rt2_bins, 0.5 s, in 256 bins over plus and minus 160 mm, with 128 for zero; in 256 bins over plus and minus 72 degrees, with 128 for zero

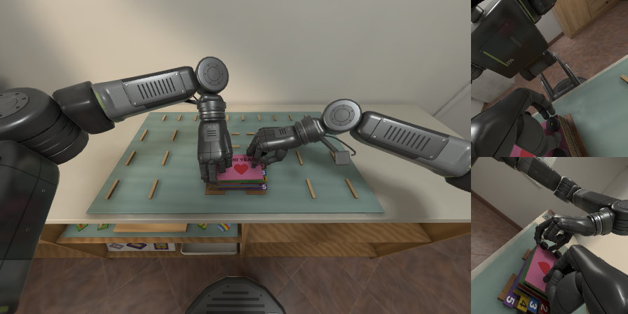R 463 -57 75, 0 37 -93, -1 93 37, 0, tips 21 44 80, 17 51 125, 6 43 74, -10 40 66, -22 39 60. L 436 63 81, 0 0 -100, 100 7 0, 31, tips 16 -24 124, 24 -70 125, 6 -70 125, -10 -40 64, -21 -39 59. Base. Head 0 36. Camera 187 -1 420, 66 0 -75, 0 -100 0

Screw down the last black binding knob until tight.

0 128 128 134 128 128 128 255 128 128 128 128 128 128 128 128 128 128 128 128 128 128 128 129 128 147 128 127 134 165 128 129 129 128 127 129 128 127 129 128 127 129 128 128 128 128 128 128 128 128
